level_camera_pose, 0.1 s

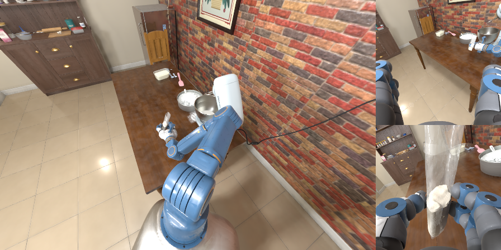R -145 651 541, -38 11 92, 87 38 32, 24, tips 0 -22 116, 15 25 118, -15 24 117. L -522 331 -10, 15 20 97, 98 12 -18, 115, tips 0 72 116, 15 -71 117, -15 -71 117. Camera 826, 0 76 65, 100 0 0
R464663385462511592587538532024t500500500i500500500m500500500 L369583248515520597598512482115t500500500i500500500m500500500

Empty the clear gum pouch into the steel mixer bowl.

R474660393469511594586545523009t500503499i500496499m500497499
